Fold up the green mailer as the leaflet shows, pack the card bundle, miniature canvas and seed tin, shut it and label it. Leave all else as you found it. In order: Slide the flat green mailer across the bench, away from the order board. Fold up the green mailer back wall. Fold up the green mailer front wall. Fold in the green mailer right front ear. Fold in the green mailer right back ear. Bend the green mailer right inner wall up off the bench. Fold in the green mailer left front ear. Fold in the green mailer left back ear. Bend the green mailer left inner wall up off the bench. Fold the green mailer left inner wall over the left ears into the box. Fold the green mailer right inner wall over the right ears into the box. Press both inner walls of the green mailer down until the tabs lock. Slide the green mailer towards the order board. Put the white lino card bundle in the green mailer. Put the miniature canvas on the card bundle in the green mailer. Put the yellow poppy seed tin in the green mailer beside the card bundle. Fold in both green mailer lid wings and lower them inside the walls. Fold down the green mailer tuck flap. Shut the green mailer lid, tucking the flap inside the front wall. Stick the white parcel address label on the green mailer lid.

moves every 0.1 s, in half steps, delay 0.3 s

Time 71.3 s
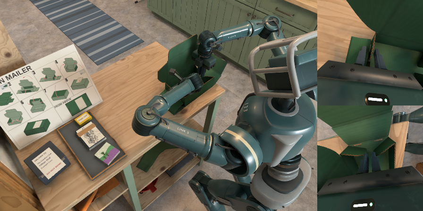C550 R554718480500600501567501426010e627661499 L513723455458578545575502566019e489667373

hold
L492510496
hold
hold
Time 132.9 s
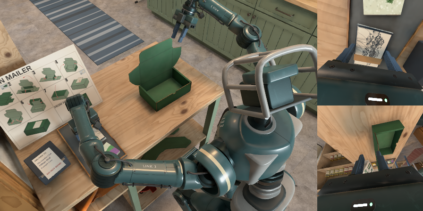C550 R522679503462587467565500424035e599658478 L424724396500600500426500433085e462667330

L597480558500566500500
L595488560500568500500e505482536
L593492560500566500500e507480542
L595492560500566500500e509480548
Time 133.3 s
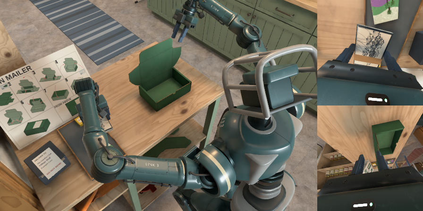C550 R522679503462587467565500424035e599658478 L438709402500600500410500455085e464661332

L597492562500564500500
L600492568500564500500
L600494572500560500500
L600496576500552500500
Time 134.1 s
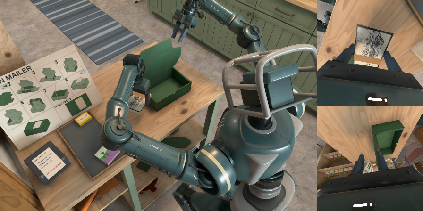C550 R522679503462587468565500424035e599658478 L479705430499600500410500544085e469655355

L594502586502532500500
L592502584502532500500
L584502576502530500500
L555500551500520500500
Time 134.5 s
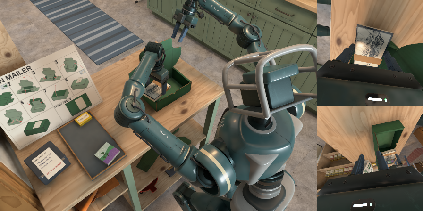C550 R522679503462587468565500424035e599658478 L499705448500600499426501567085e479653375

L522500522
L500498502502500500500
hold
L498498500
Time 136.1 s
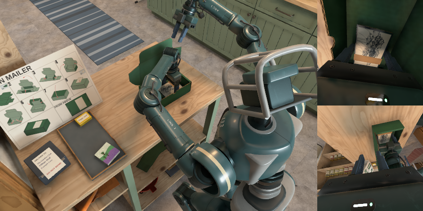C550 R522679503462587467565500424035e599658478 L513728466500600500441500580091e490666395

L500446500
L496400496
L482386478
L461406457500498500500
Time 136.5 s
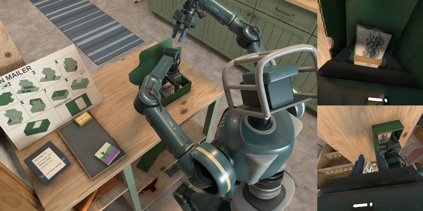C550 R522679503462587467565500424035e599658478 L513728466500600500441500581091e490666395

L435444433500496500500
L418476416500494500500e432478413
L410494408
L410498406498494500500
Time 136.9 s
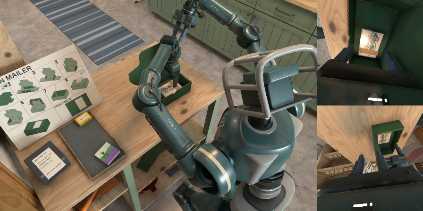C550 R522679503462587467565500424035e599658478 L510708462500600500440500580091e489657389

L410498406498494500500
L414498406498494500500
L420500400500492500500e462508395
L426502394500490500500
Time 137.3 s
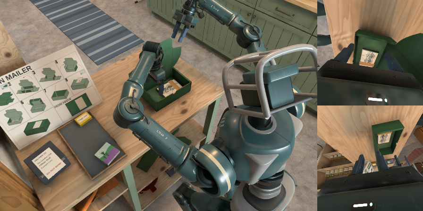C550 R522679503462587467565500424035e599658478 L492704443500600501437500578091e475654370

L434504391500490500500
R500500500 L436504389498490500500
L438504387498488500500
L438504387498488500500e500530392
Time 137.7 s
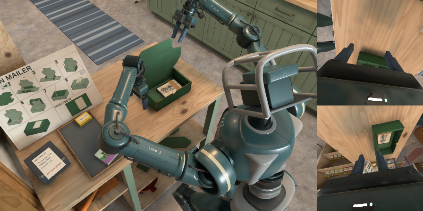C550 R522679503462587467565500424035e599658478 L475704422500600501433499574091e466657347

L438506387498488500500e506534398
L440504387500488500500e512540404
L438504387500488500500e516544410
L444504397498488500500
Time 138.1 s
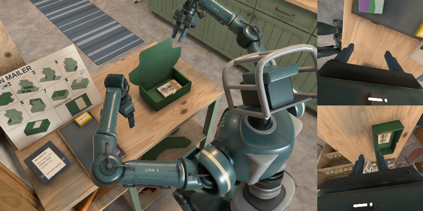C550 R522679503462587467565500424035e599658478 L461705399500600500427500568091e463663324

L463502435
L483500474
hold
L500500500
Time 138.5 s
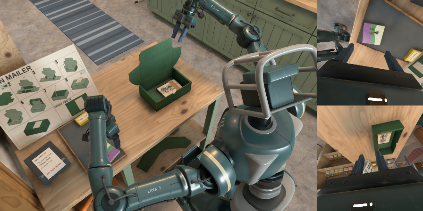C550 R522679503462587468565500424035e599658478 L449706376501600501421500562091e467672305

hold
hold
L494536506500496500500
L490574510500492500500
L490594508
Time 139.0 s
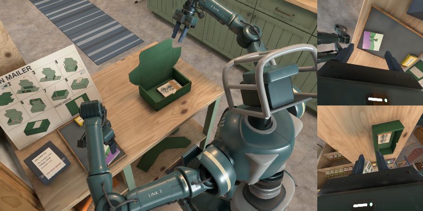C550 R522679503462587467565500424035e599658478 L447706372500600500421500561091e467674303

L494588506502496500492
L498560502
L498532500500498500485
hold
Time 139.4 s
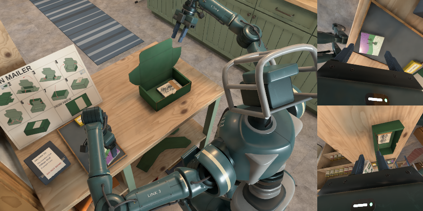C550 R522679503462587467565500424035e599658478 L445719373500600499419501558091e467677303

L500502502
hold
L502492500
L508448498
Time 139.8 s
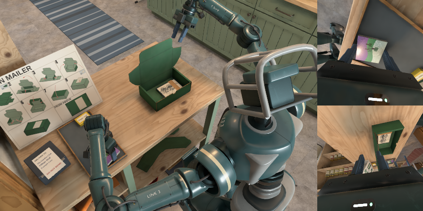C550 R522679503462587468565500424035e599658478 L445727374500600500418500557074e467679302

L516400504500502502500e500470510
L537404541500506502500e491452538
L556436585500510500500e484442570
L565468615498514498500
L563482621500516498500
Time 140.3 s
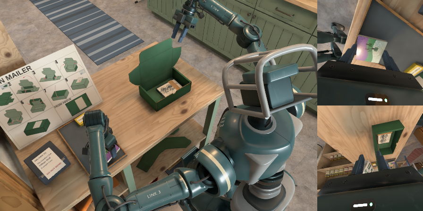C550 R522679503462587467565500424035e599658478 L447717374500600500418500558074e467676303

L561488623502516500500
L563490625502514500500e503458616
L565490623500514500500
L569492621500514500500
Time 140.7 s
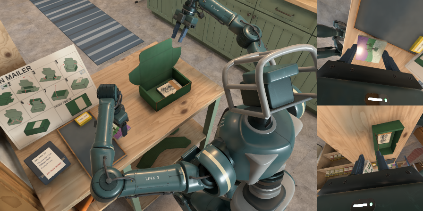C550 R522679503462587467565500424035e599658478 L459707395500600499424501565074e464665321

L575494614502512500500
L584498608502510500500
L594500602502510500500e544482607
L598502596502508500500e552484601
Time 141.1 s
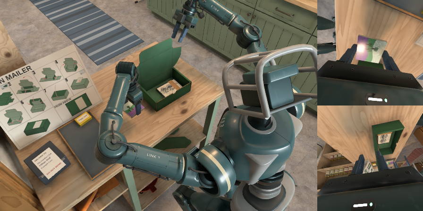C550 R522679503462587468565500424035e599658478 L472705420500600499431501572074e466658346

L600500594502506500500e560490599
L602502594500508500500
L600502592500508500500
L594502584502506500500
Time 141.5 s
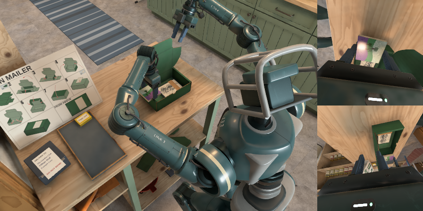C550 R522679503462587468565500424035e599658478 L491705442500600500436500577074e474654369

L559502555502504500500
L523502524
hold
hold
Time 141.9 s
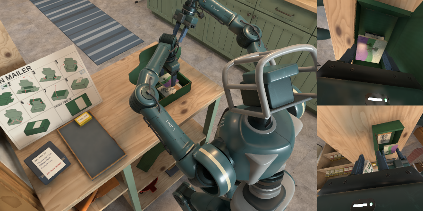C550 R522679503462587468565500424035e599658478 L512706461500600499440500580074e490655389

hold
hold
hold
hold
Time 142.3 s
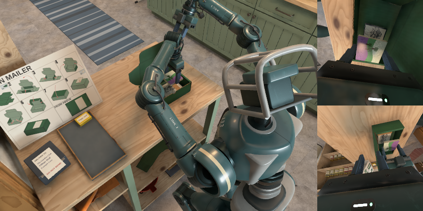C550 R522679503462587467565500424035e599658478 L515706464500600500441500581074e493656392

L494532508
L490564514
L490584512
L496580506
L500558500
L500532500500500500510
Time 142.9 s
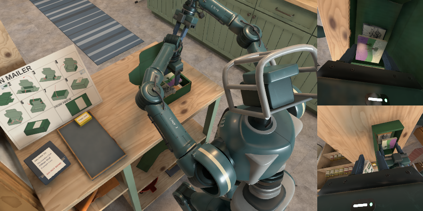C550 R522679503462587468565500424035e599658478 L514712465500600500441500580074e492659393

L500512500500500500507
L500504500
hold
L500490500
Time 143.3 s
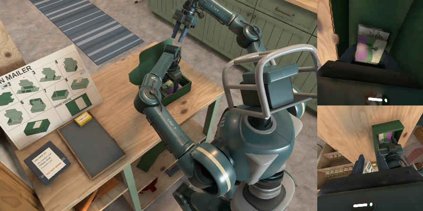C550 R522679503462587467565500424035e599658478 L513725466500600500441500580080e491665394

L500444500
L494400492e512448486
L467400465500498500500
L439428437
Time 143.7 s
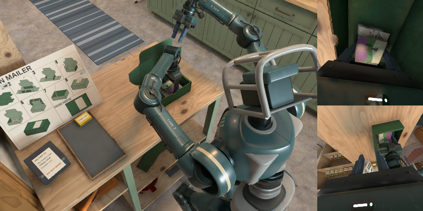C550 R522679503462587467565500424035e599658478 L513725466500600500441500581081e491665394

L416464416498496500500
L410484406498496502500
L406496402496496502500
L404498404496496502500
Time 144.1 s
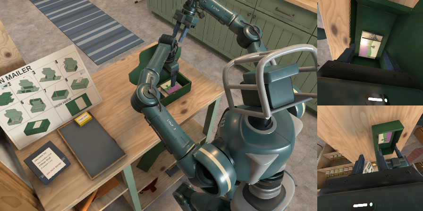C550 R522679503462587467565500424035e599658478 L507707459500600500440500580081e487655387

L398500410496496502500e454504407
L392498422496496504500e466504417
L383500443496494504500
L373504461496492504500
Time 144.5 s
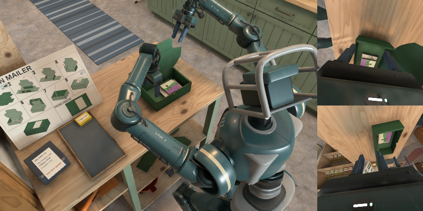C550 R522679503462587467565500424035e599658478 L488704440499600499438500578081e473655367

L365506473494490506500
L365504477494490506500
L365502477494490506500
L367504477496490506500
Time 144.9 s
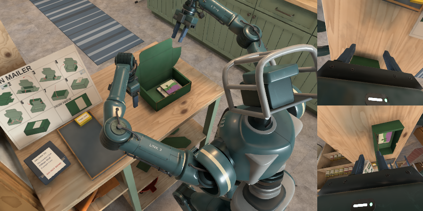C550 R522679503462587467565500424035e599658478 L463704427496600496434500576081e467657354

L376504479496492506500
L384504481496492506500
L416502488498494506500
L460502497
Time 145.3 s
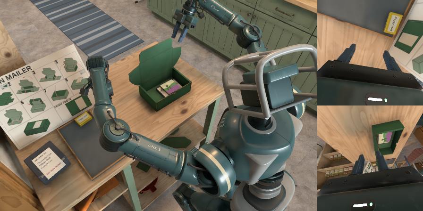C550 R522679503462587468565500424035e599658478 L436705421494599492429501570081e466661356

L490500502
hold
hold
hold
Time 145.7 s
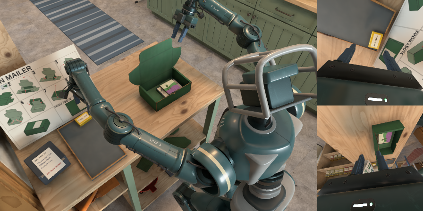C550 R522679503462587468565500424035e599658478 L418706418492599490426500567081e468664364

hold
hold
hold
L498504502504478500500
L496510502508456500500
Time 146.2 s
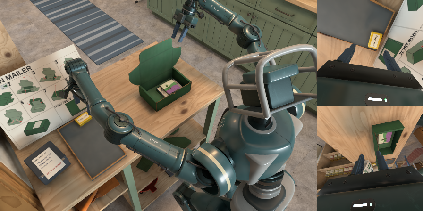C550 R522679503462587467565500424035e599658478 L418706418491599490426500568081e468664364

L494516502510446500500
L492516500512446500500
L492516500512446500500
L492516500512446500500
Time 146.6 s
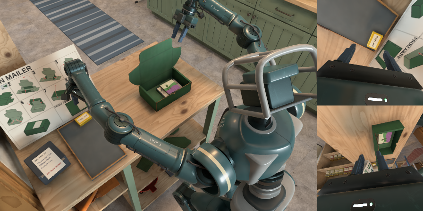C550 R522679503462587467565500424035e599658478 L418707418492599492414498552081e468664364

L492514502510446500500e498500490
L492514502510446500500
L492514502512446500500
L492516500512446500500
